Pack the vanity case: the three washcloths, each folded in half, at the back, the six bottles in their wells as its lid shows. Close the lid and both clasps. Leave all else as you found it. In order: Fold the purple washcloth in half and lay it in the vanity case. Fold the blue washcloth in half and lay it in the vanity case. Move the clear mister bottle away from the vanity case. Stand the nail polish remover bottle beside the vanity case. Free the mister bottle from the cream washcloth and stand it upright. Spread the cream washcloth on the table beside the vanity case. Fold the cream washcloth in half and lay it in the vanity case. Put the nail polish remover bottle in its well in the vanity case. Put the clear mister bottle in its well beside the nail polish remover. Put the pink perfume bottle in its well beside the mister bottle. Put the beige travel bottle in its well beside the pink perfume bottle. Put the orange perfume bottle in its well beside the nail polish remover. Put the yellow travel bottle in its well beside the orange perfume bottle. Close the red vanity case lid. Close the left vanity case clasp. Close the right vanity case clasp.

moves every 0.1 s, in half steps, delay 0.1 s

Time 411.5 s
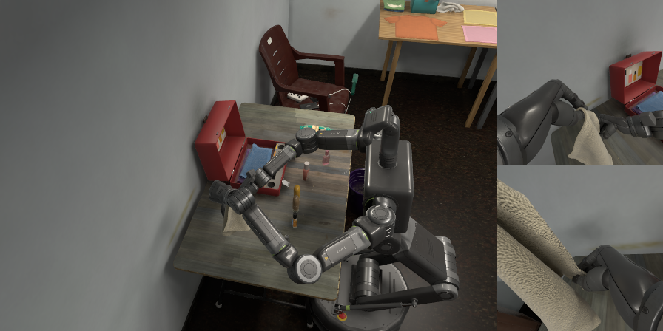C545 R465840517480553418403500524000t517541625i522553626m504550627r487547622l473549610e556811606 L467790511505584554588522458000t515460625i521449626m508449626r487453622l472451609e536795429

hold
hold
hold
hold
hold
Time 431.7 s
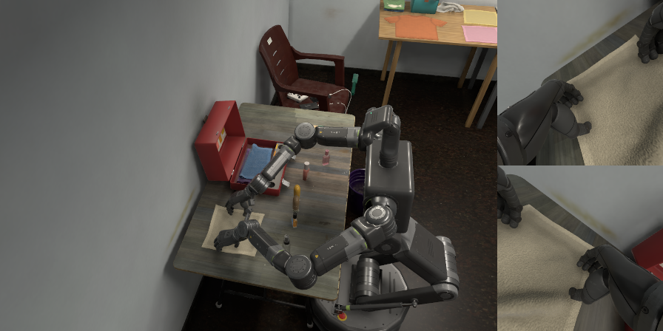C545 R473877553497600490402499520047t515515624i521578625m504577624r487578621l473580610e554803604 L464877509502599510598500480048t515484624i521422625m504422625r487422622l473419609e535814438

hold
Rt500503500i500497500m500499501r500497500 Lt500497500i500503500m500502500r500503500l500502500
Rt500505500i500495500m500497501r500495500l500497500 Lt500495500i500505500m500504500r500505500l500504500
R504508501m500496501r500495500 Lm500504500r500505500l500504500
Rt500505500i500495500m500496501r500495500 Lt500496500i500505500m500504500r500505500l500504500
Rt500505500i500495500m500496501r500495500l499497500 L504502501t500496500i500505500m500504500r500506500l500504500
R506506500i500495500m500496501r500495500 Lt500496500i500505500m500504500r500506500l500504500
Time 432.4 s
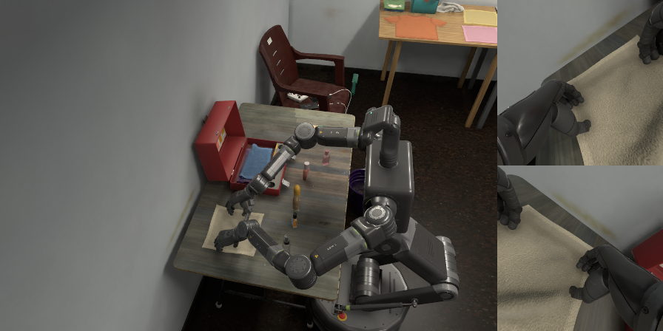C545 R473877553497600490402499520039t515519624i521572625m504573625r488572621l473577610e554803603 L464877509502599510598500480038t515480624i521428625m504427625r488428622l473425609e535815438

Rt500505500i500495500m500496501r500495500l500497500 Lt500496500i500505500m500504501r500506500l500504500
Rt500505500i500495500m500496500r500495500l500496500 Lt500496500i500505500m500504501r500506500l500505500
Rt500505500i500495500m500495500r500495500 Lt500495500i500505500m500504501r500506500l500505500
Rt500505500i500495500r500495500l500496500 Lt500495500i500505500m500505500r500506500l500505500
Rt500505500i500495500m500496501r500495500l500495500 Lt500495500i500505500m500505500r500506500l500505500
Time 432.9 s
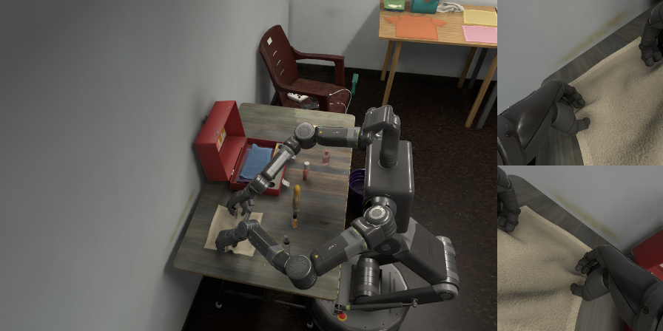C545 R473877553498600490402499520027t515524625i521566625m504567625r488565622l472572610e554803603 L464877509502599511598500480027t515475625i521435625m504433625r487437622l473431609e535815438

R505508502t500506500i500494500m500496501r500495500l500495500 Lt499495500i500506500m500505500r500506500l500505500
Rt500506500i500494500m500496501r500495500l500494500 Lt499495500i500506500m500504500r500506500l500505500
Rt500506500i500494500m500496501r500495500l500494500 Lt500494500i500506500m500504501r500506499l500505500
Rt500506500i500494500m500496501r500495500l500494500 Lt500494500i500506500m500504501r500506499l500506500
Rt500506499i500493499m500496500r500495500l500494500 Lt500494499i500507499m500504500r500506500l500506500
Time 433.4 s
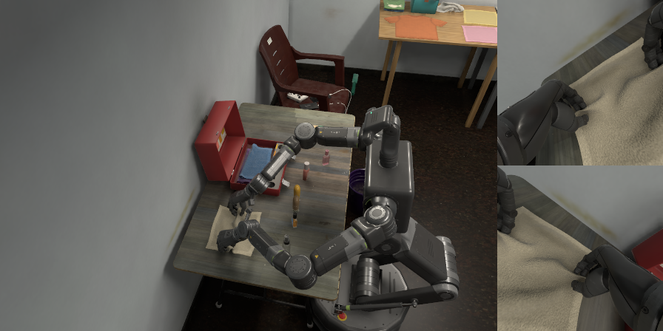C545 R473877553498599490402500520013t515531625i521558626m504560625r487558622l472564610e554803604 L464877509502599511598500480012t515468625i521443626m504441625r487446622l472439609e535815438

R504508501t500507499i500493499m500496500r500494500l500494500 Lt500494500i500507499m500505500r500505500l500506500
Rt500507500i500493499m500496501r500494500l500494499 Lt500493499i500507498m500505500l500506500
Rt500502500m500496501r500494500l500494499 Lt500497499i499507498m500504500l500506500
Ri499498499m500495500l500494500 L503502501i499503499m500505500
Rt500507498i499496498m500499499l500495500 Lm500505500
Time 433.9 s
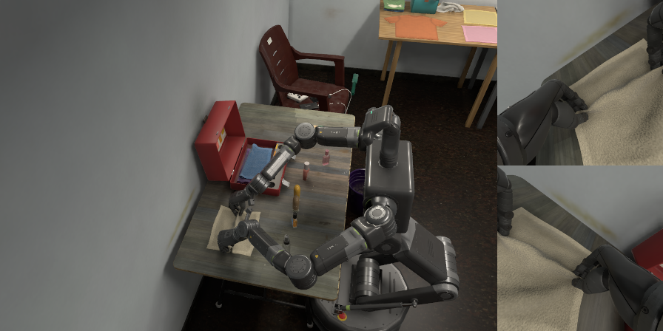C545 R473877553498599490402500520004t515534626i522552626m504554626r487548622l472553609e554803603 L464877509502599511598500480004t515466625i522447626m504447626r487453622l472450610e535815438

Rt501524492i498488496m500496498 Lm500505500
R507508502t504539482i498479491m500493496 Lt501487497i499507498m500502499
R505506502t506548472i497473486m501489494 Lt503470489i498516494m500506496
Lt506456477i497524488m501510493
Lt507453473i498527486m501512493
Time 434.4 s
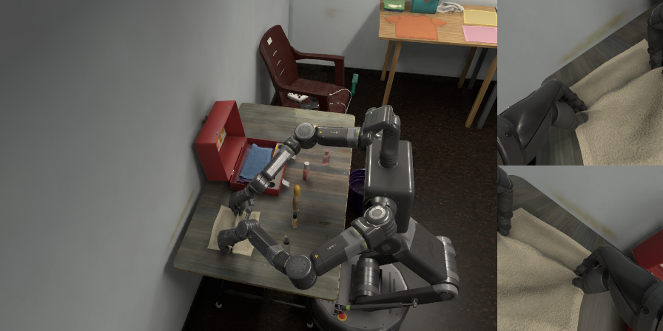C545 R473877553498599490402500520001t515537625i521552626m504553625r487547622l472549609e554803604 L464877510502599511598500480002t514466625i520448626m504450625r487453622l472451610e535815438

R504508501t506546473
Ri496473486m500488494
hold
Rm500487494 L502502499
Rt506546473
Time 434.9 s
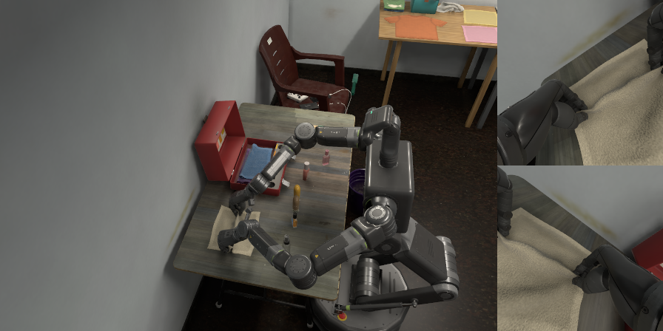C545 R473877553498599490402500520001t516537625i522552626m504554625r487547622l472549609e554803604 L464877510502599511598500480000t515464625i522448626m503450625r487453622l472451610e535815438

Ri496472486
Rt506547473
L502504499
Rt506547472
Rt506547472i496472485 L502502499
hold
hold
Rt506547472
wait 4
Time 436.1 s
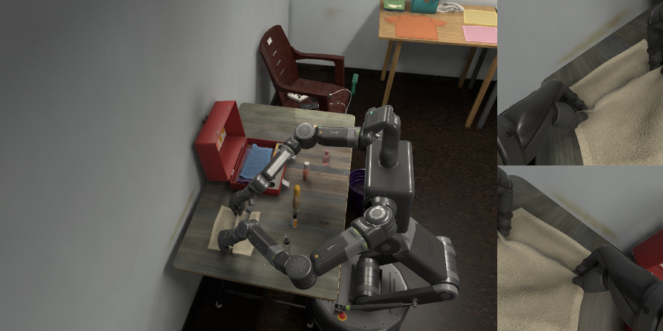C545 R473877553498599490402500520000t516538625i522553626m503553625r487547622l472549609e554803604 L464877510502599511598500480000t515464625i522448626m503450625r487453622l472451610e535815438

hold
hold
hold
hold
hold
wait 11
